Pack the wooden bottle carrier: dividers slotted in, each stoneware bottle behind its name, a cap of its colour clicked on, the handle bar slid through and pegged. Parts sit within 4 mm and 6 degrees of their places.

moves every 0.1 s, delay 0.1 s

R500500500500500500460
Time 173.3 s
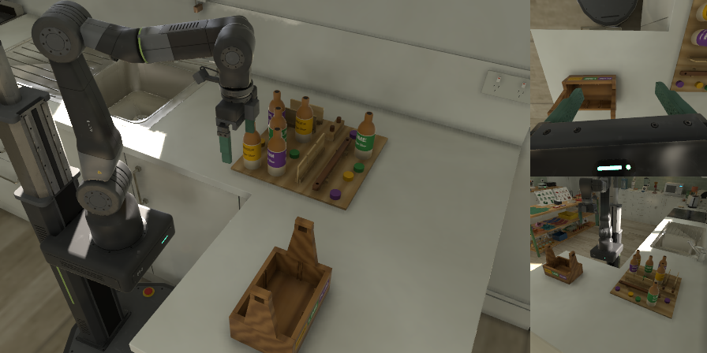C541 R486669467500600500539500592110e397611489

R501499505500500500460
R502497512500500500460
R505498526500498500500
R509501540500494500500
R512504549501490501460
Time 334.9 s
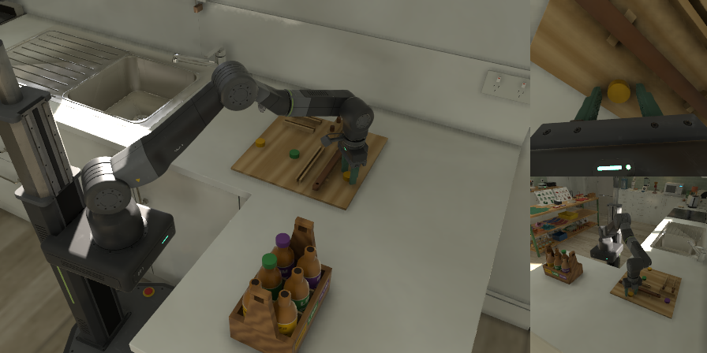C541 R566755538500600500472500596052e481663522

hold
R499499500500501500460
R499499500500501500460
R499499499500500500460
hold
R499499499500500500463
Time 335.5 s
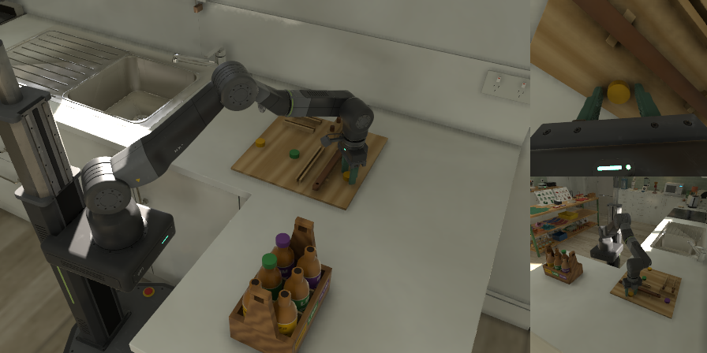C541 R566755538500600500473500596037e481663522

hold
hold
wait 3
R497492496
R495484489
R490476476
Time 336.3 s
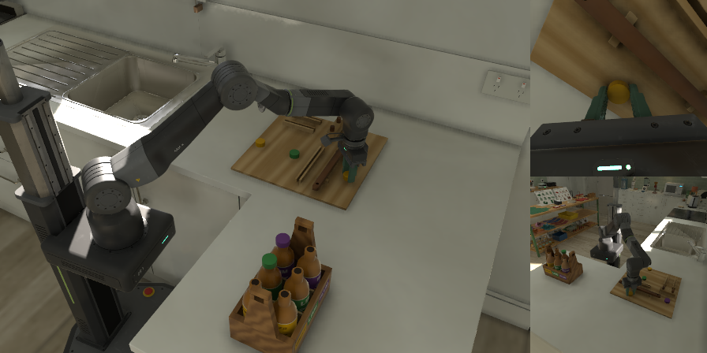C541 R566753537500600500473500596032e480662522

R486472465
R484470458500501500500
R484470457500502500500
R483470456500502500500
R483471456500503500500
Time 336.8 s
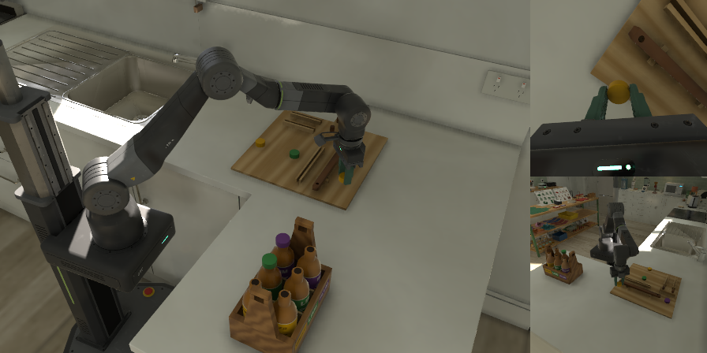C541 R558738517500600501475500597032e473648511

R483470456500503500500
R483470457499503501500
R483469457499503501500
R484468458500503500500
R484467458500503500500
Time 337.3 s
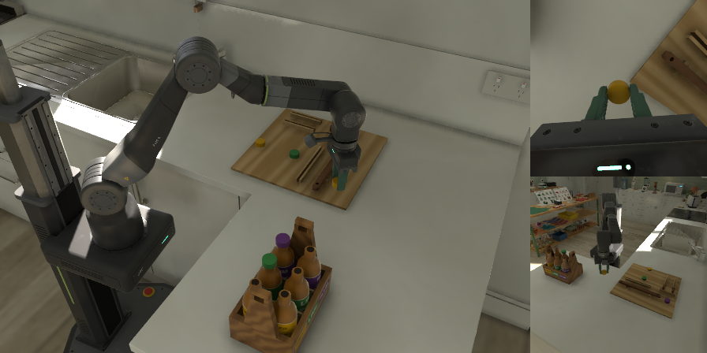C541 R550722493500600500480500598032e462635499

R484466459499503500500
R484465460499503500500
R484466461500503500500
R483469459500503501500
R481473456500502501500
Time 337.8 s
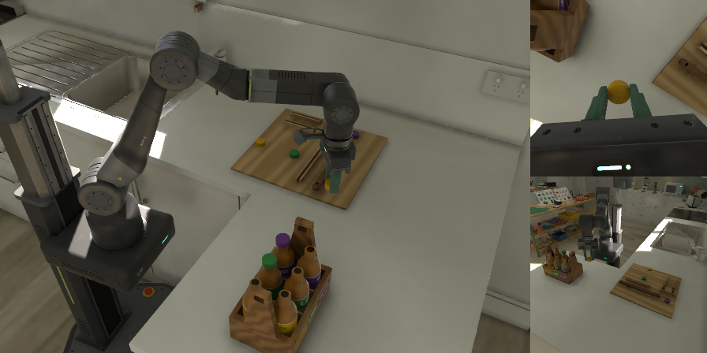C541 R542705473501600500485500599032e452628489

R480481453500502500500
R479486451500503500500
R478492451499503500500
R478495450499503500500
R478498450500503500500
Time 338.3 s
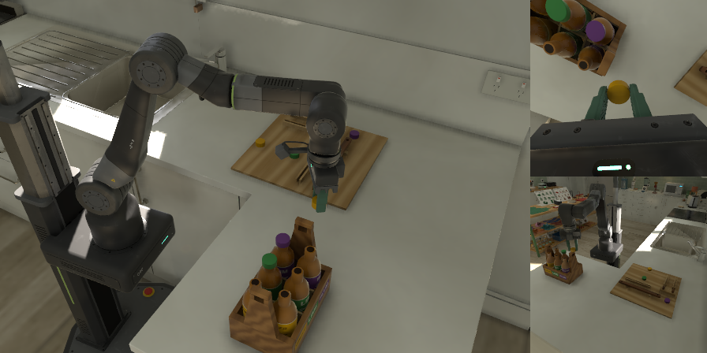C541 R530695444500600500491500600032e445624480

R478499450500503500500
R478500450
R478501451499501500500
R479504451
R480505453499501501500
